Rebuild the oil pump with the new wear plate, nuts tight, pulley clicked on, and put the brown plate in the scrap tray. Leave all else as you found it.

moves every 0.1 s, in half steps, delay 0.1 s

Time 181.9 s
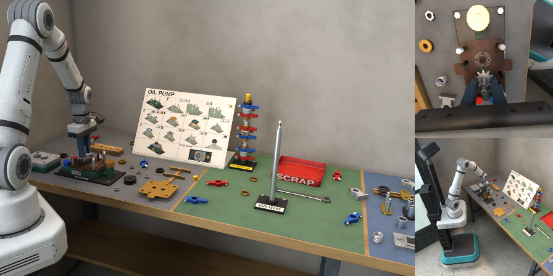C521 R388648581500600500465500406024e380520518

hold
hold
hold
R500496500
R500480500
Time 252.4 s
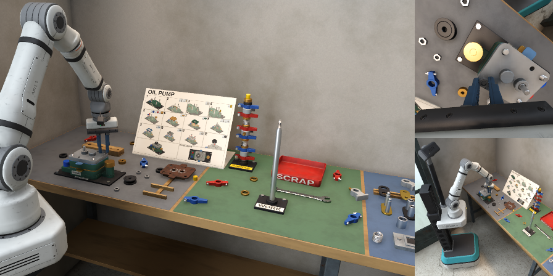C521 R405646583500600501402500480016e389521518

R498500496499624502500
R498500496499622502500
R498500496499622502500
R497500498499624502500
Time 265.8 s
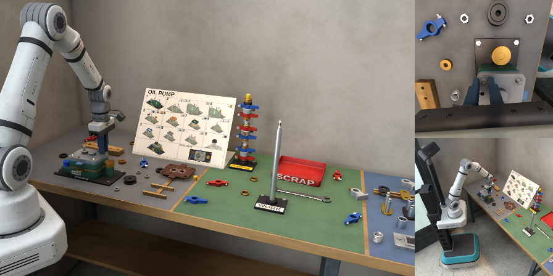C521 R405646583500600500462500407016e389521519

R500500497499622502500
R500500497499622502500
R500500497499622502500
R500500497499622502500
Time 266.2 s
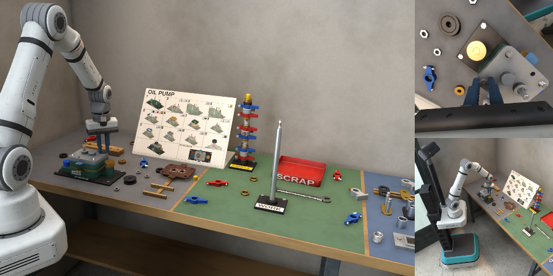C521 R405646583500600500405500469016e389521519

R498500496499622502500
R498500496499622502500
R498500496499622502500
R498500496499622502500
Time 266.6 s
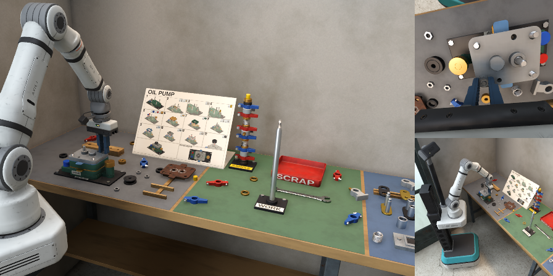C521 R406646583501600500415500552016e389521519

R497500498500622503500
R497500498500622503500
R497500498500622503500
R497500498500622503500
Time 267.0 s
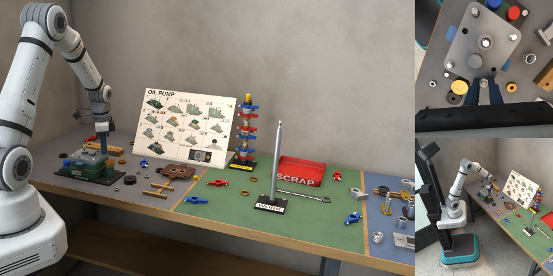C521 R406646583501600500485500599016e389521519

R497500498500622503500
R497500498499596502500
R497500498499552502500
R498500499
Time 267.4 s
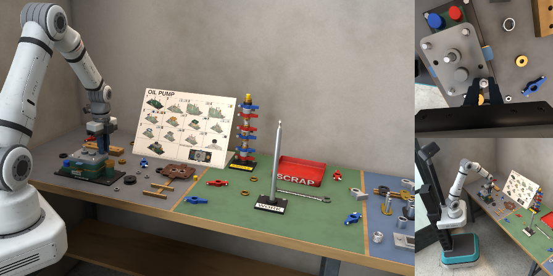C521 R406646583500600500559499580017e389521519

hold
hold
R498500499499504502511
hold
hold
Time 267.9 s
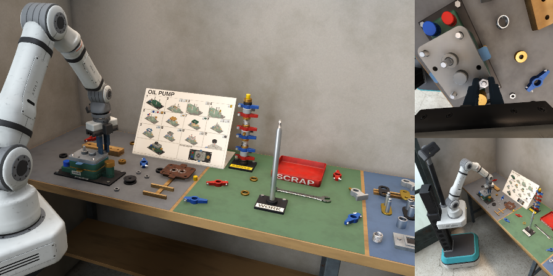C521 R405646583500600500565500576017e389521519

R498500499500502500500
hold
hold
R500488500
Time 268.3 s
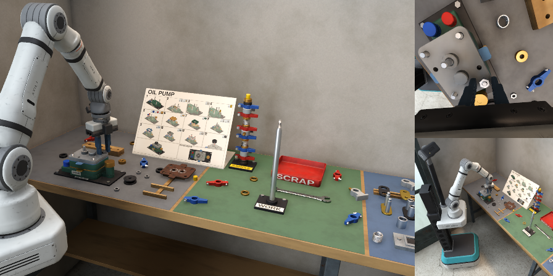C521 R405646583500600500566500575028e389521519

R500470500
R503458500500496500500
R506458499500488500500
R513474499500474500500
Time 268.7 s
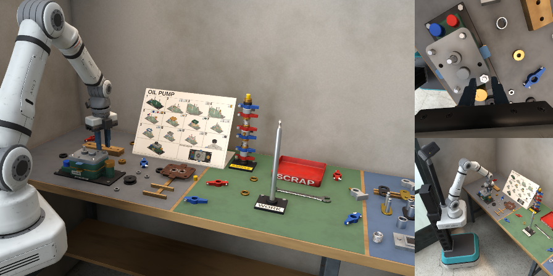C521 R406640583500600500564500577028e388519516

R523496499500456500500
R536516501500434500500
R548526502500414500500
R552530502500402500500
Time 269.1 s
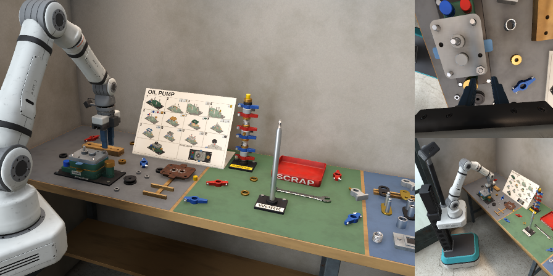C521 R411640583500600500532500595028e390519515

R554532499501396498500
R554532499501394498500
R554532499501394498500
R554532499500394500500
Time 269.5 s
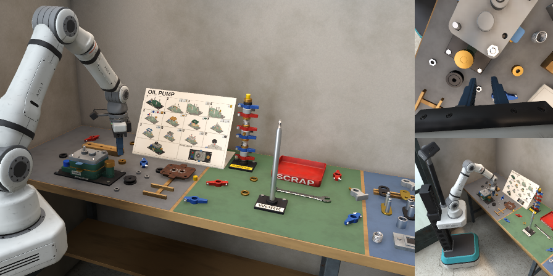C521 R422647583500600500460500592028e396523519

R553532501500394500500
R552530502501400498500
R549528500501408498500
R537528499501426498500
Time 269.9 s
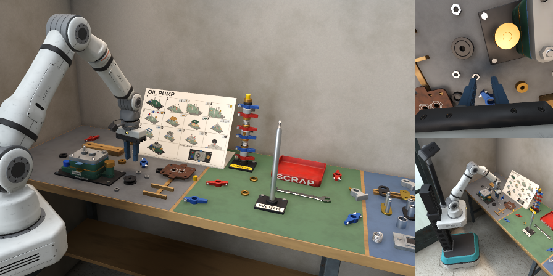C521 R433654583500600500409500542028e403528523

R526536498500450500500
R512532501500474500500
R504518501
hold
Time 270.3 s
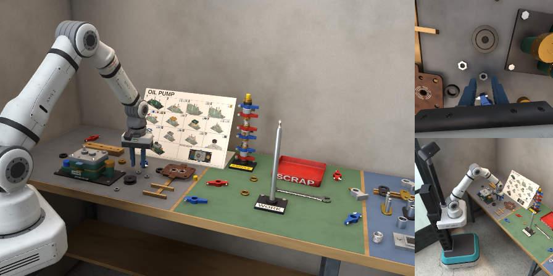C521 R438660583499600500401499512028e408533526

hold
hold
R500516500
R500530500500498500500
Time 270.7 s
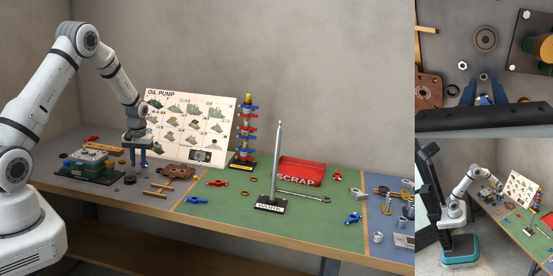C521 R438660583500600500401500512028e408533526

R502536501
R502530501
hold
R498506499
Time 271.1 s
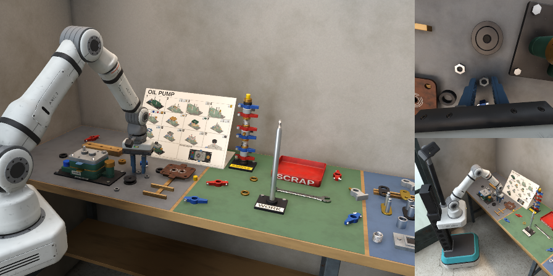C521 R438667583500600500401500511028e409537529

hold
hold
R500500500500500500472
hold
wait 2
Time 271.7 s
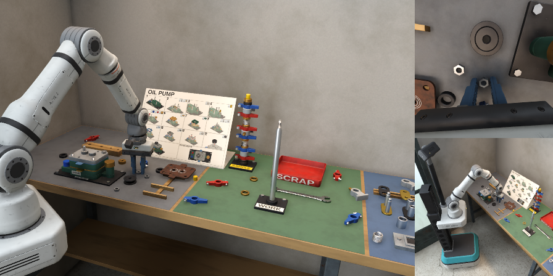C521 R438667583500600500401500511019e409537529

hold
hold
R500496500
R500480500
R500458500
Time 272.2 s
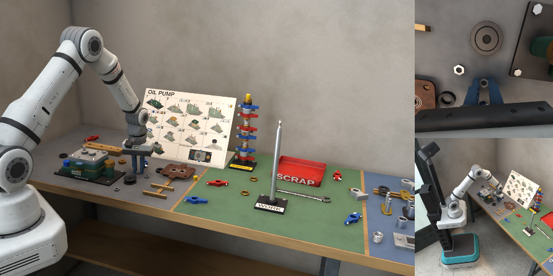C521 R438667583500600500401500511016e409537529

R498438499
R497430498500496500500
R484434501500480500500
R471444504500458500500
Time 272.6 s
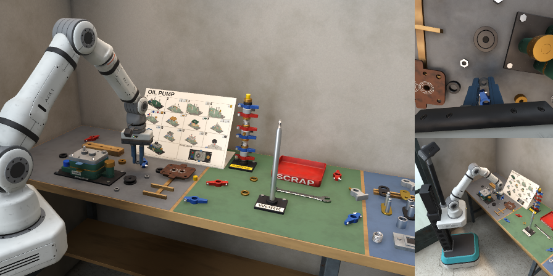C521 R437654583500600500400500509016e407531524

R453458508500434500500
R440470509500416500500
R433478509500406500500
R428478508500400500500
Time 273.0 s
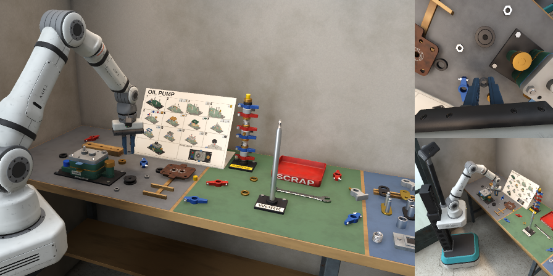C521 R427646585500600500408500460016e400526521

R427476510500398500500
R426476512500398500500
R427476510500398500500
R427476510502396501500
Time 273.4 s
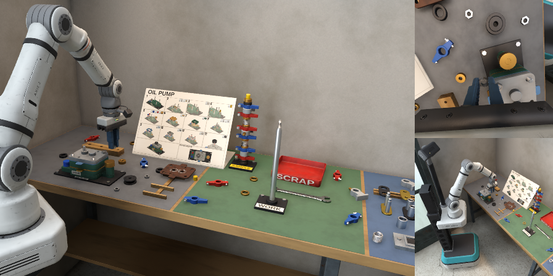C521 R412642587500600500458500409016e392522519

R429476511502396501500
R429476511500398500500
R429476511500398500500
R430476510502400501500
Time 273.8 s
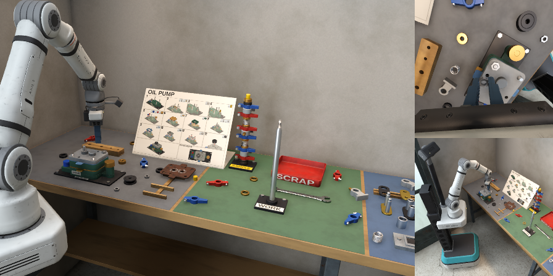C521 R398637589501600500530500405016e385520517

R438480508502414501500
R451486507500430500500
R467504506500450500500
R479518502500468500500
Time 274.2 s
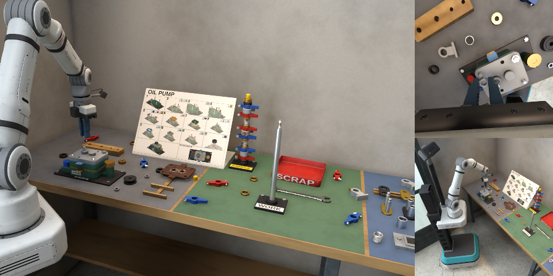C521 R386633591500600500577500437016e379518516

R490518500
R497508500500496500500
hold
hold
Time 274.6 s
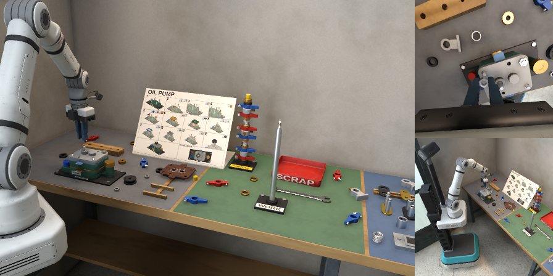C521 R384636591500600500583500445016e378519518

R500516500
R500530500
R500538500
R500532500
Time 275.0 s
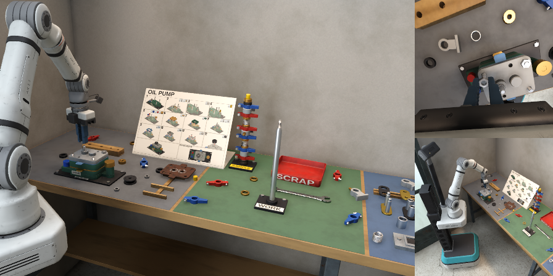C521 R384640591500600500583500445016e378521519

R501524498
R501518498
R500510500
R500504500
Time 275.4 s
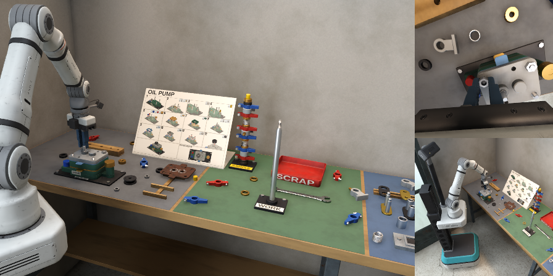C521 R384645591500600500583500445016e379523522

hold
hold
R500502500500548500500
R500502500499596502500
R500502500499618502500
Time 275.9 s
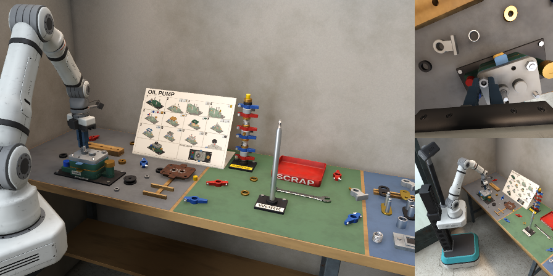C521 R384645591500600500577500436016e379523522

R500502500500620500500
R500502500500622500500
R500502500499622502500
R501502498499622502500
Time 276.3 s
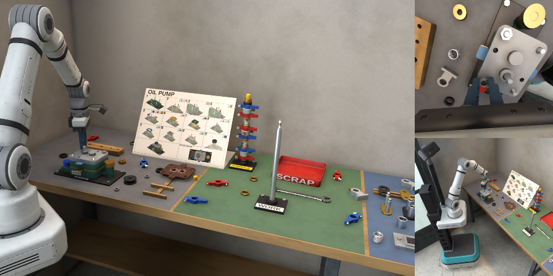C521 R384645591500600500503500400016e379523522

R501502498499622502500
R501502498499622502500
R501502498499620502500
R501502498499620502500
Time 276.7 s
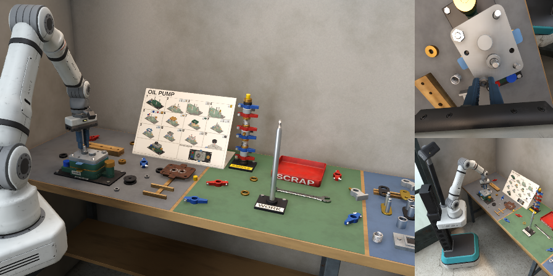C521 R384645591500600500426500433016e379523522

R500502497497620500500
R500502497497622500500
R500502497499622502500
R500502497499620502500
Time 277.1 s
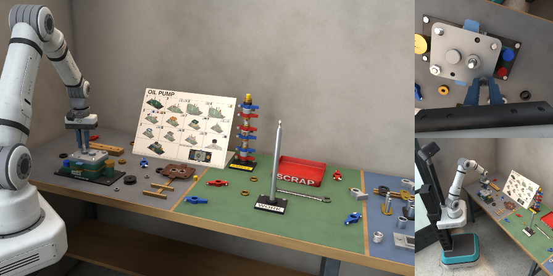C521 R384645591500600500401500512016e379523522

R500502497499620502500
R498502499499620502500
R498502499499622502500
R498502499499622502500
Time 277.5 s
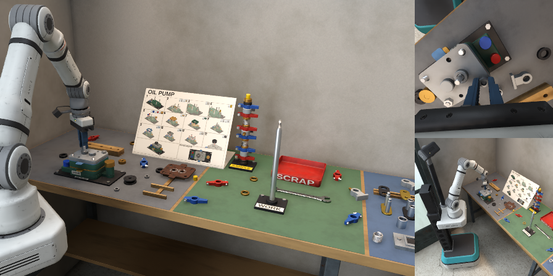C521 R384645591501600500444500583016e379523522

R498502499499620502500
R498502499500620503500
R498502499500620503500
R498502499499620502500
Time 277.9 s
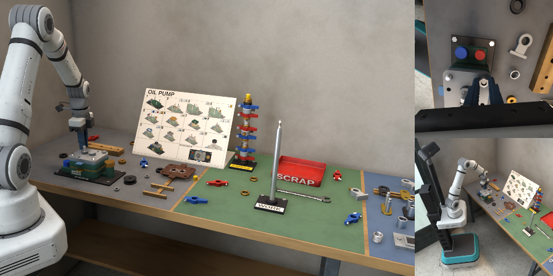C521 R384645591501600500526500597016e379523522

R498502499499620502500
R498502499499620502500
R498502499499612502500
R500502500499574502500
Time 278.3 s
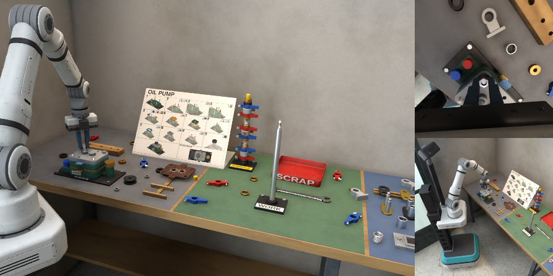C521 R384645591501600500590499544016e379523522

hold
hold
hold
R500502500500500500510
hold
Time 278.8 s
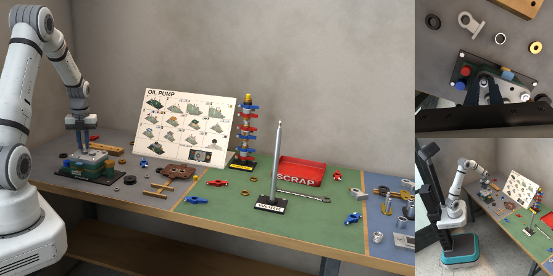C521 R384645591500600500599500513016e379523522

hold
hold
hold
hold
R500500500500474500500
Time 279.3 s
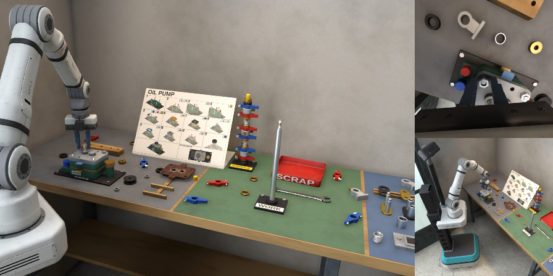C521 R384646591500600500599500513026e379523523

R500500500500428500500
R500500500500392500500
R500498500502378501500
R500498500502376501500
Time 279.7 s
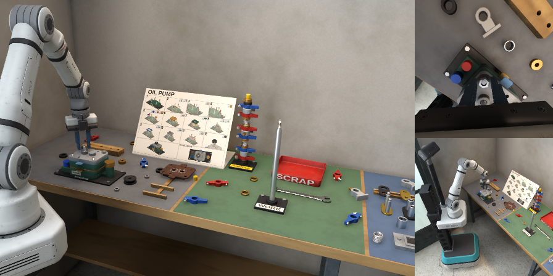C521 R384646591500600500585500553026e379523523

R500498500500378500500
R500500500500378500500
R500500500500378500500
R500500500501378498500
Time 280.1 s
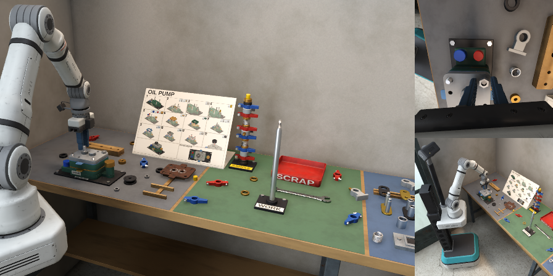C521 R384645591500600500514500599026e379523523

R500500500501376498500
R498500499500376500500
R500500500500378500500
R500498500500378500500
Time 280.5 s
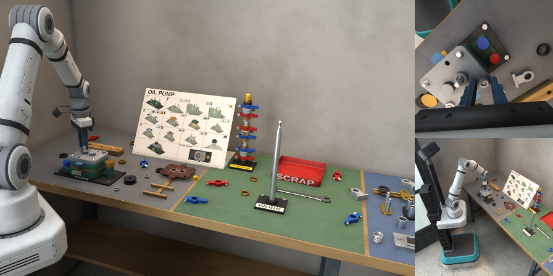C521 R384645591500600500433500574026e379523523

R500498500500378500500
R500498500500378500500
R500500500503378500500
R500500500503378500500
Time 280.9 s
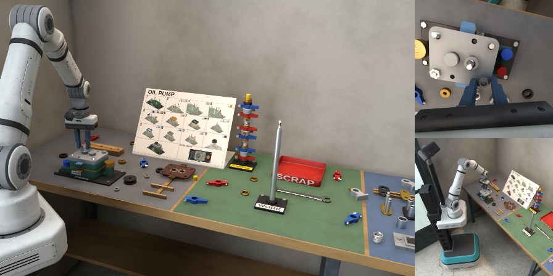C521 R384645591500600500400500496026e379523523

R501500498500378500500
R500500500500376500500
R500500500500376500500
R500498500501378498500
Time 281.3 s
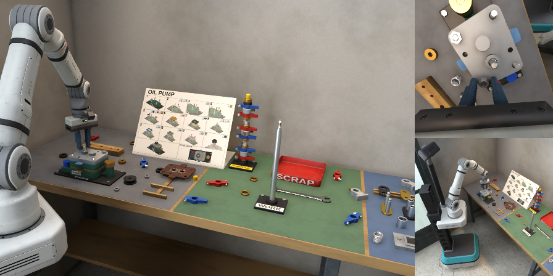C521 R384645591500600500439500421026e379523523

R500498500501378498500
R500500500501378498500
R500500500500378500500
R498500499500404500500
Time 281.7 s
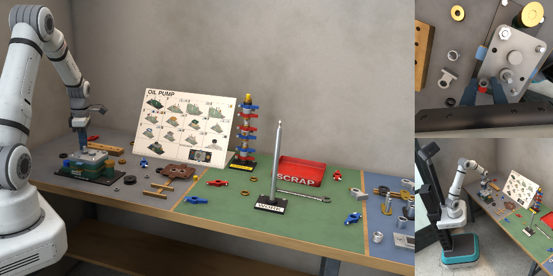C521 R384645591500600500521500402026e379523522

R500500500502450501500
hold
R500498500500498500500
hold
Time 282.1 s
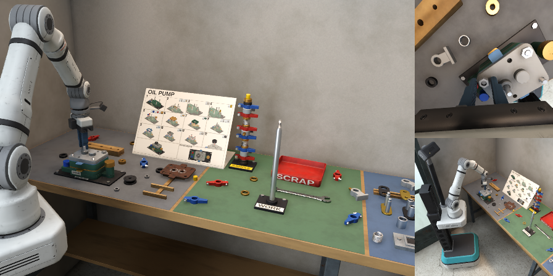C521 R384645591500600500561500421026e379523522

hold
R501500498500502500474
hold
R500500500500500500500
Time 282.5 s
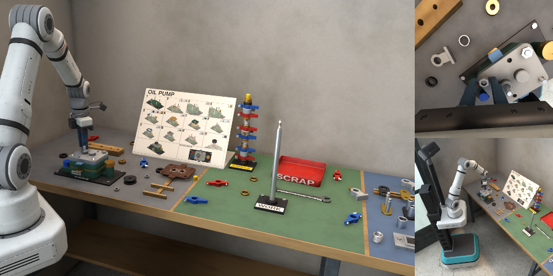C521 R384645591500600500561500421024e379523522

hold
hold
hold
R500500500500526500500
